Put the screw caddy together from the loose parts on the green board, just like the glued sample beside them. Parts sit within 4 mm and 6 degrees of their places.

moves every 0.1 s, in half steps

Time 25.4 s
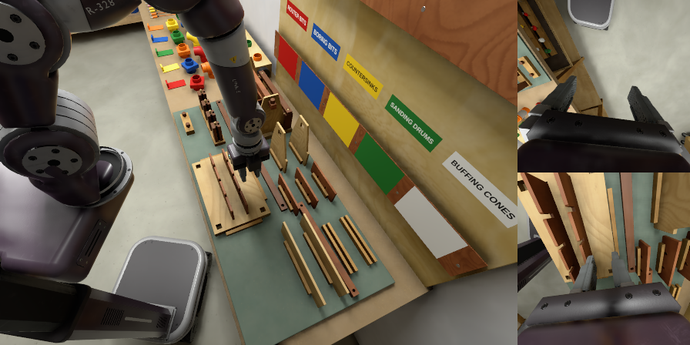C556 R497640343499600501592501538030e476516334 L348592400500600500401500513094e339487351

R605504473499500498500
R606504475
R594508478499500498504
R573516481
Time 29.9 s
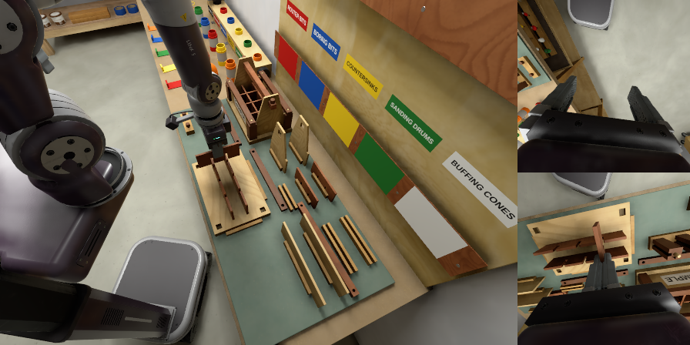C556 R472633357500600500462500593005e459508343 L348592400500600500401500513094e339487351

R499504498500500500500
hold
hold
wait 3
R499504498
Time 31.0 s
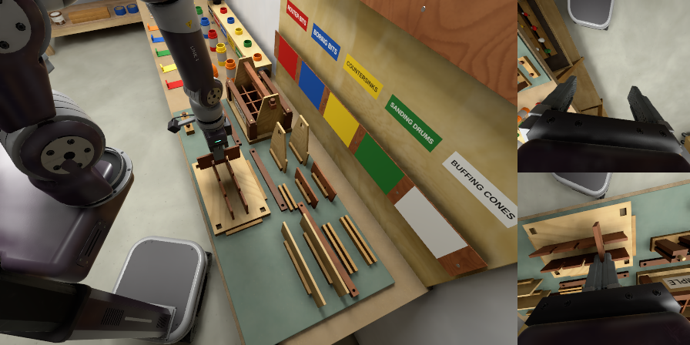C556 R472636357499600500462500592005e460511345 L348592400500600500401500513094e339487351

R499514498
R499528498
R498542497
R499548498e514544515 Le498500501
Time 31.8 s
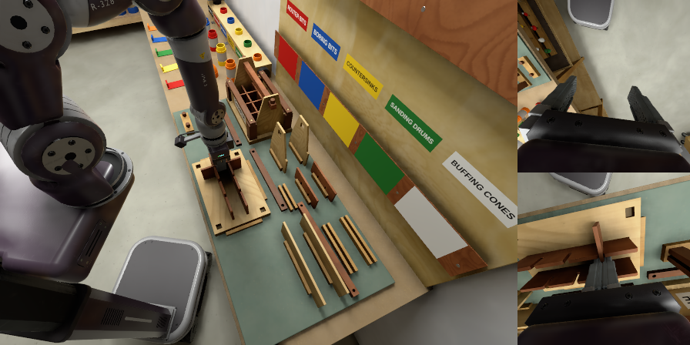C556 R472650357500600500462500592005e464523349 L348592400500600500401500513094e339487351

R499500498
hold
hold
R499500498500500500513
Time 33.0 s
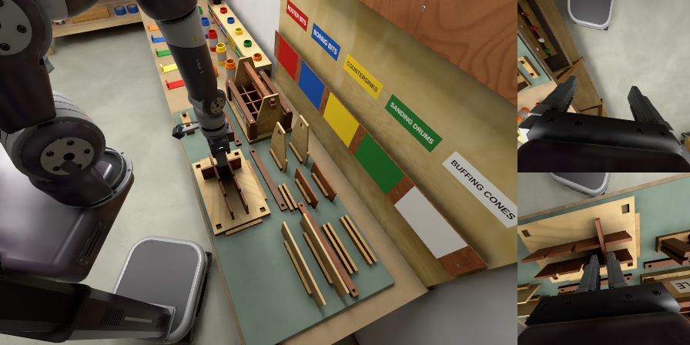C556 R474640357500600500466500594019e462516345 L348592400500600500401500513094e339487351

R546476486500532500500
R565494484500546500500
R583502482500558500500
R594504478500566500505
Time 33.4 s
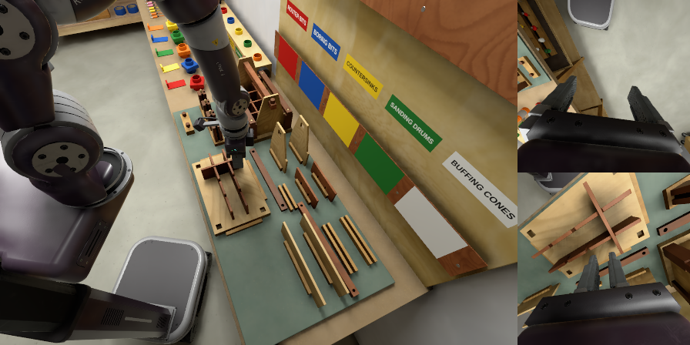C556 R489639354499600500502500600026e468516340 L348592400500600500401500513094e339487351

R599504475499570498500
R601504473499570498500
R600504476499570498500
R600504476499572498505
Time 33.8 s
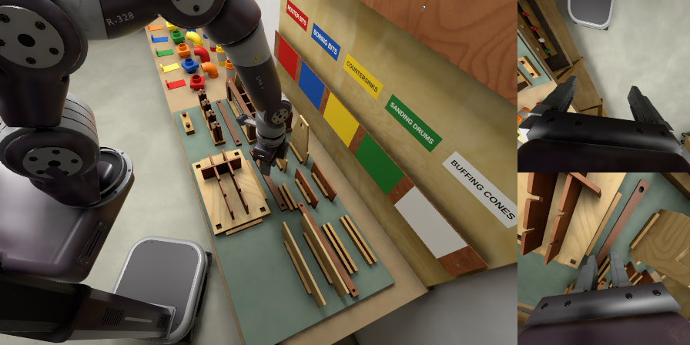C556 R510640349499600500551501586031e479521335 L348592400500600500401500513094e339487351

R600504476499572498500
R599504477499568498500
R588502479499562498500
R571506482501552497503
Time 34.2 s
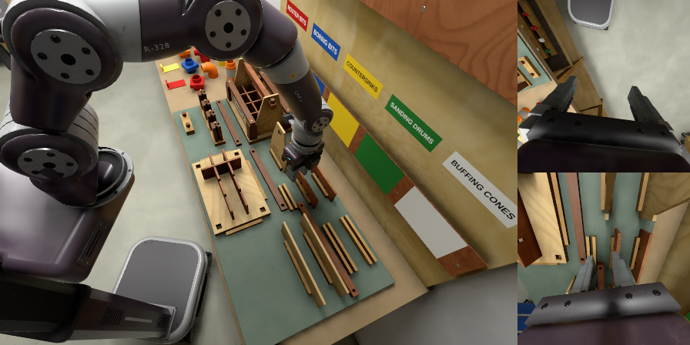C556 R530641344498600500585501552034e489528331 L348592400500600500401500513094e339487351

R554514486500540496500
R534518491499524498500
R514516496499510498500
R504510500501504497500
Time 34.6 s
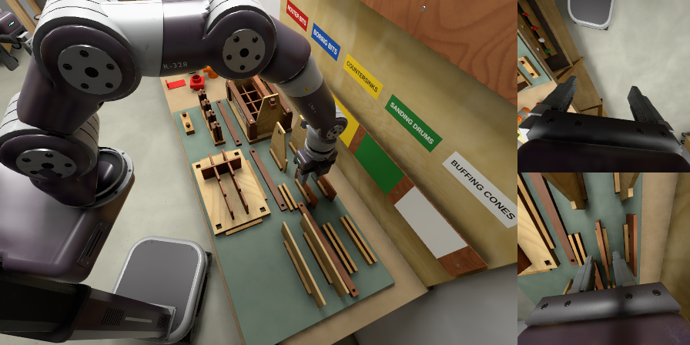C556 R537645343499600500592501538034e493535330 L348592400500600500401500513094e339487351

hold
hold
hold
hold
hold
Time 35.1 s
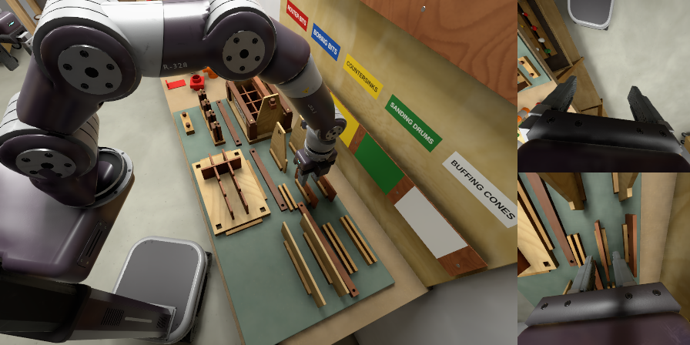C556 R537645343500600500593500538034e493535330 L348592400500600500401500513094e339487351

R497510499
R496524498
R496534498
R499536498
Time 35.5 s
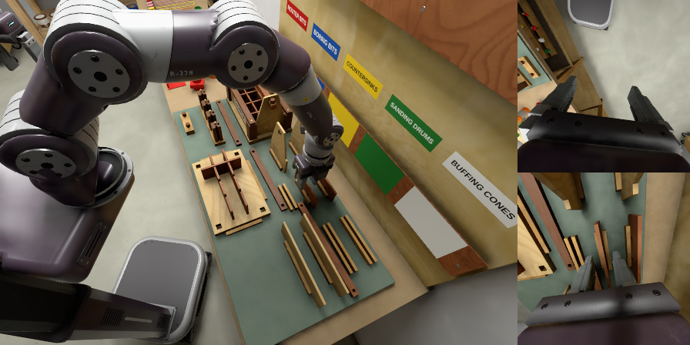C556 R536651343499600500593501538034e495539330 L348592400500600500401500513094e339487351

R499526498
R497512499500500500466
R497502499
hold
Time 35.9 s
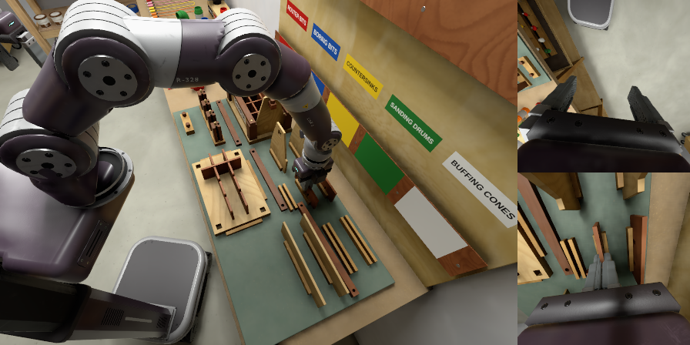C556 R537654343499600500593501538005e496542330 L348592400500600500401500513094e339487351

hold
R499494498
R499474498
R496450498500498500500
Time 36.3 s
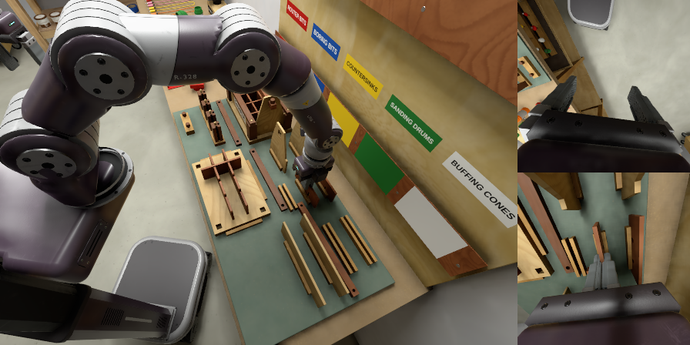C556 R537651343500600500592500538005e495540330 L348592400500600500401500513094e339487351

R487434498500492500500
R474432500500484500500
R452446501500466500500
R428462502498448501500
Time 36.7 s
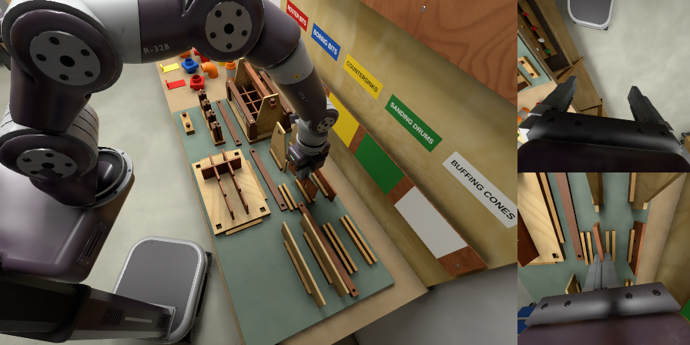C556 R530639343501600500584500555005e490528330 L348592400500600500401500513094e339487351

R408468500498432501500
R395468501499420503500
R386466502499416503500
R383468501499414503500
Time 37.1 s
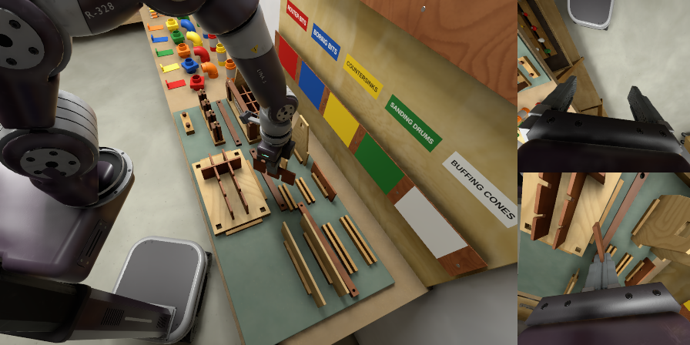C556 R508632344501600500540500592005e478515330 L348592400500600500401500513094e339487351

R383472501499414503500
R385478500499414503500
R395484501499422503500
R409490501501434502500
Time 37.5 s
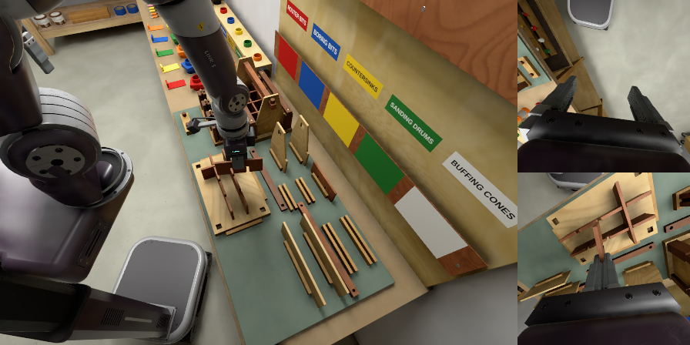C556 R485628344500600500482501598005e464506331 L348592400500600500401500513094e339487351

R434508500501452502500
R455522499499466503500
R476526498499482503500
R490520499500492500500
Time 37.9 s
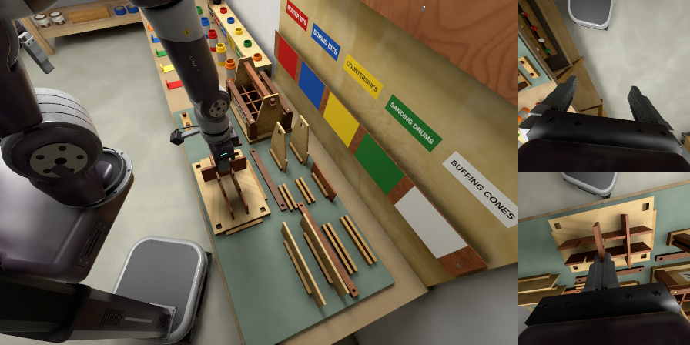C556 R477632344499600499462500593005e461507333 L348592400500600500401500513094e339487351

R497510499
hold
R499500498
hold
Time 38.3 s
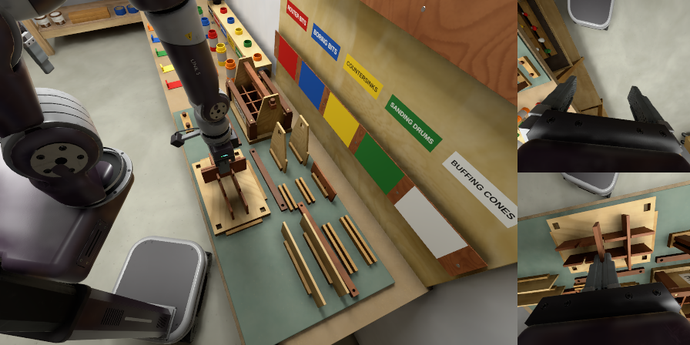C556 R477633344500600500461500592005e462509334 L348592400500600500401500513094e339487351

hold
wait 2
R499504498
R499510498e503512501 Le500498500
R499512498e505512501
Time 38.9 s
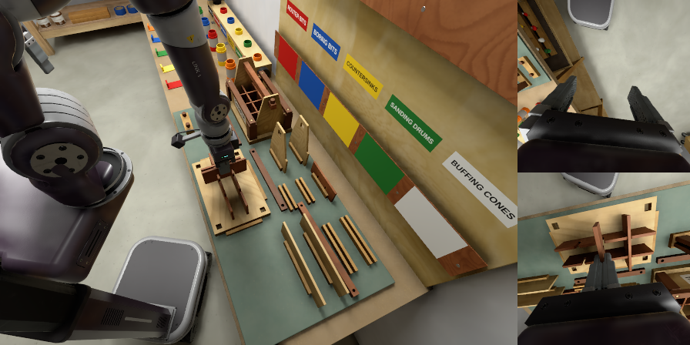C556 R477635344500600499461500592005e462510334 L348592400500600500401500513094e339487351

R500510500e507510503
R497510499e507510503
R497512499e508512505
R497526499e514524508 Le500498500
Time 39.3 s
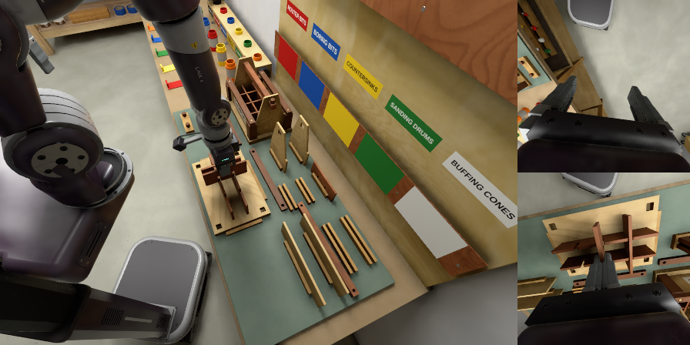C556 R477637345500600500461500592005e464512335 L348592400500600500401500513094e339487351

R499542498e519538512 Le501496502
R499548498e518546510 Le501496502
R499546498e511546507 Le501498502
R499534498e504534502 Le501498502
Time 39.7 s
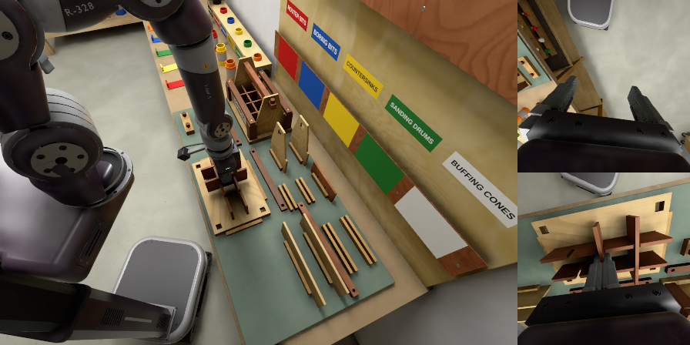C556 R477647345499600499461500592005e467521338 L348592400500600500401500513094e339487351

R499518498e499520498
Re502508499
R499502498
hold
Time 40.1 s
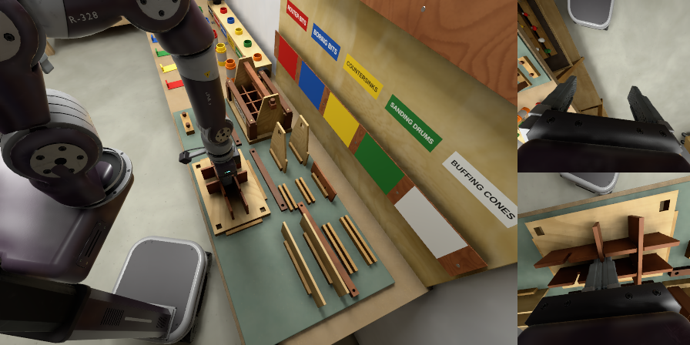C556 R477650345500600499461500592005e468524338 L348592400500600500401500513094e339487351

hold
R499502498500500500513
hold
hold
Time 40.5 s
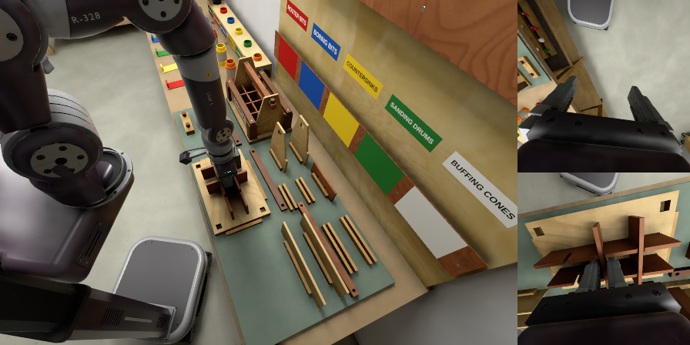C556 R477650344499600499461500592018e468524338 L348592400500600500401500513094e339487351

hold
R497492499
R497474499
R499454498502502499500
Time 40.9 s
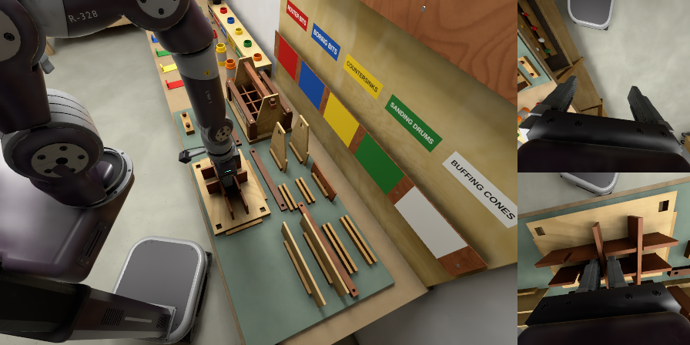C556 R477648345499600499461500592018e467522337 L348592400500600500401500513094e339487351

R511446498502508499500
R523450500500516500503
R547470500500528500500
R568490503500542500500
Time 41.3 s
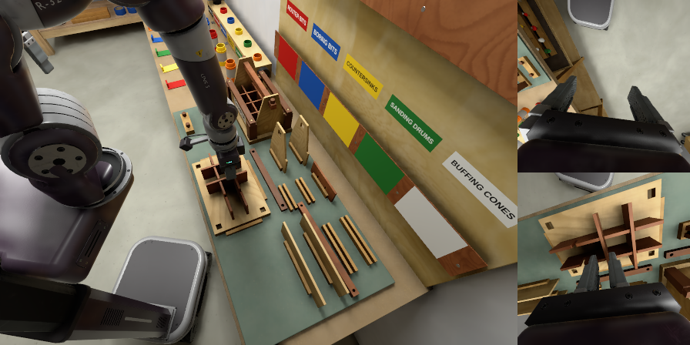C556 R482639345500600500473500596021e465515333 L348592400500600500401500513094e339487351

R589502504500554500500
R604504505500562500505
R608504504500566500500
R608502504499568498500
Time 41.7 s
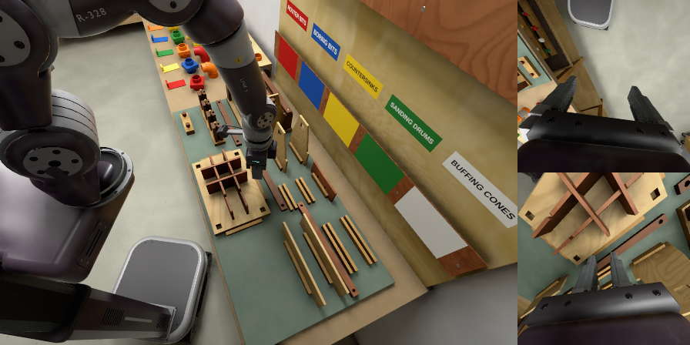C556 R503640346499600500516500599026e475520332 L348592400500600500401500513094e339487351

R608502504499568498500
R608502504501568497505
R609504506501568497500
R609504506501568497500
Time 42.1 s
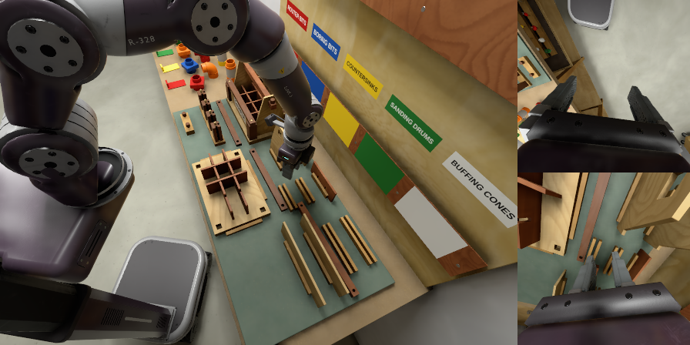C556 R527641347499600500562501578031e487529332 L348592400500600500401500513094e339487351

R602502506501564497500
R594502504501558497503
R572510503499546498500
R550518502499532498500
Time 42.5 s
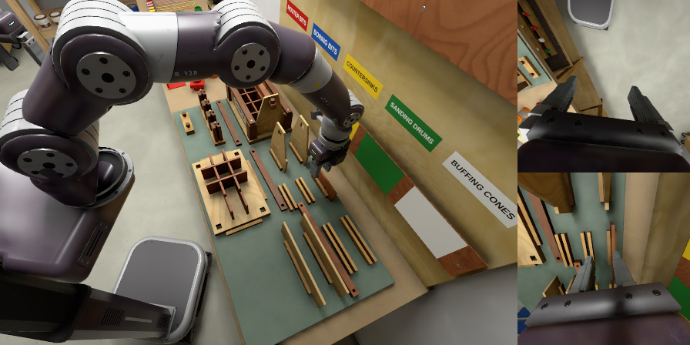C556 R547642349499600499589501546034e496541332 L348592400500600500401500513094e339487351

R527518502501518497500
R510512501
R502506499
hold
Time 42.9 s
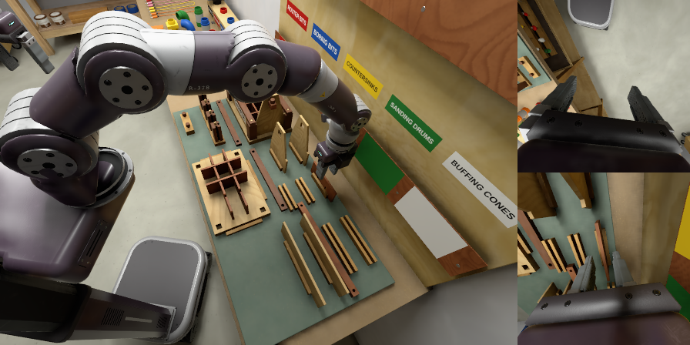C556 R551645349499600500592501538034e498546332 L348592400500600500401500513094e339487351

R497498499
hold
hold
hold
R496510498
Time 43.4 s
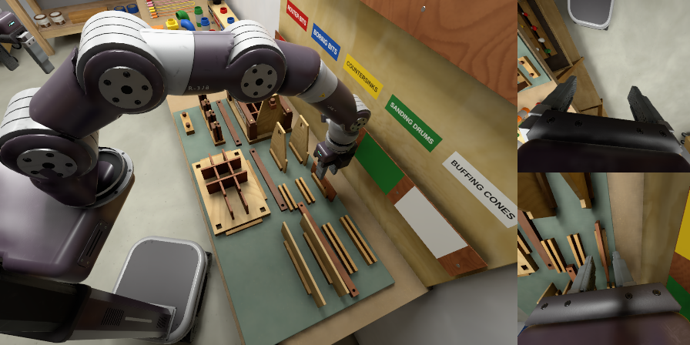C556 R551646349500600500592500539034e498546332 L348592400500600500401500513094e339487351

R496524498500502500500
R496534498
R499534498
R497526499
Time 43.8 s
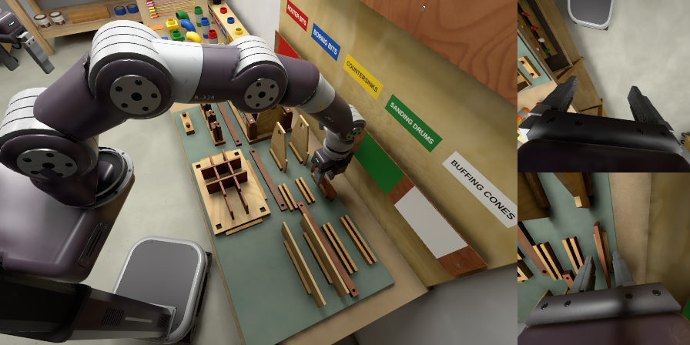C556 R550653349499600499593501538034e499552332 L348592400500600500401500513094e339487351

R499512498500500500466
R499502498
hold
R497498499
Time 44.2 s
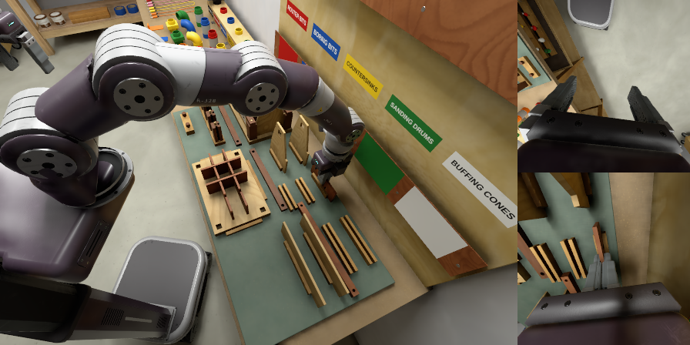C556 R550654349499600499593501538005e499554332 L348592400500600500401500513094e339487351

R497494499
R497474499
R496452498502498499500
R491436496502494499500
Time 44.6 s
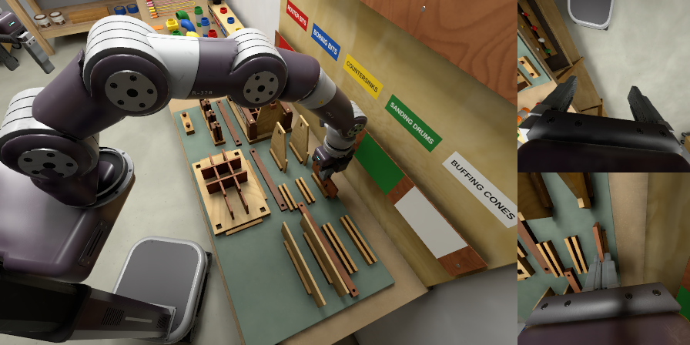C556 R550648349500600500592500539005e498549332 L348592400500600500401500513094e339487351

R477434493500486500500
R455448488498472501500
R433466482498458501500
R412472479499444503500
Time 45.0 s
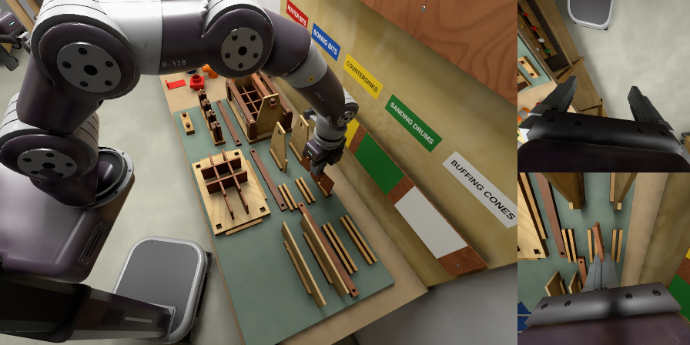C556 R540638346501600500580500560005e493535331 L348592400500600500401500513094e339487351

R397474474499434503500
R391474471499430503500
R388474470499428503500e436442483 Le500498500
R389474472499428503500
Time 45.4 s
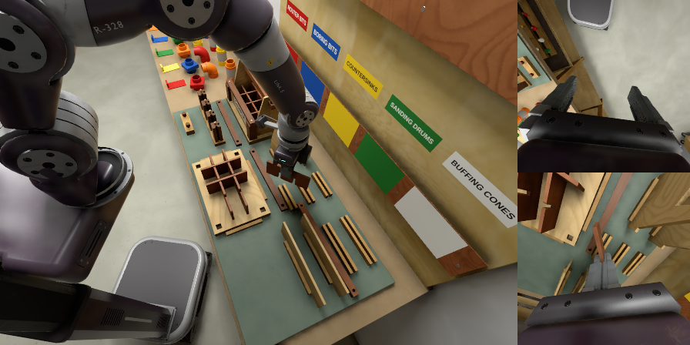C556 R517633341500600500540500591005e480520328 L348592400500600500401500513094e339487351

R389474472499428503500
R392478472499428503500
R392480472498428501500
R400484474498436501500
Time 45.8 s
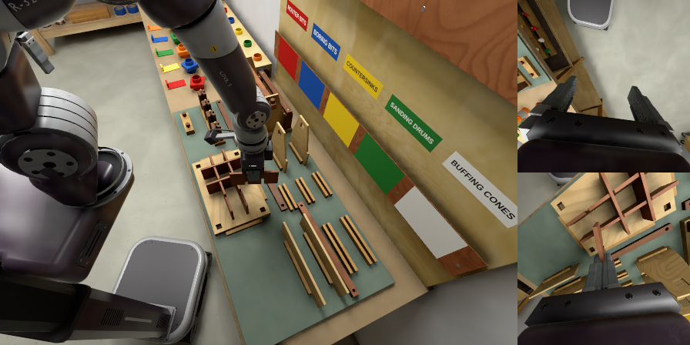C556 R495629335501600500490500599005e466510324 L348592400500600500401500513094e339487351

R414490478499444503500
R436506483499458503500
R456522489499472503500
R477524493501484502500
